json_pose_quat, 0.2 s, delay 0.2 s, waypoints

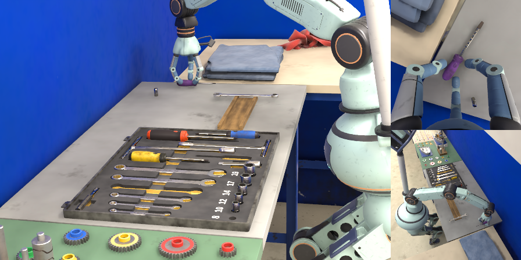R 526 -371 827, 0 0 -100, -3 100 0, 40, tips 0 -29 147, 25 14 147, -24 14 147. Base. Camera -21 1704 1423, 23 -91 -34, -97 -23 -5
{"arm": {"position": [0.526, -0.371, 0.827], "rotation": [0.002, 0.017, -1.000, 0.000], "gripper": 0.040, "thumb": [0.000, -0.029, 0.147], "index": [0.025, 0.014, 0.147], "middle": [-0.024, 0.014, 0.147]}, "base": [0.000, 0.000, 0.000]}

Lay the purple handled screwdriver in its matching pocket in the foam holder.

{"arm": {"position": [0.526, -0.371, 0.821], "rotation": [0.001, 0.012, -1.000, 0.001], "gripper": 0.020, "thumb": [0.000, -0.021, 0.146], "index": [0.018, 0.010, 0.146], "middle": [-0.017, 0.010, 0.146]}}
